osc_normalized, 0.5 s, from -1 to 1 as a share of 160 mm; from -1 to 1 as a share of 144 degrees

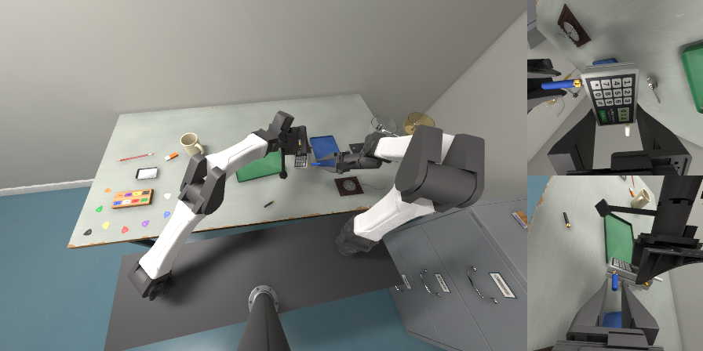R 357 -293 156, 48 62 -62, 83 -9 55, 24. L 437 -257 133, 29 -77 -57, 47 63 -62, 65. Camera 19 -12 729, 49 -9 -87, -18 -98 0

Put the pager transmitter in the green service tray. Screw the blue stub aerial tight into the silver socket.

[-0.010, 0.009, -0.035, -0.206, -0.270, 0.277, 0.38, 0.000, 0.000, 0.000, 0.000, 0.000, 0.000, -0.45]
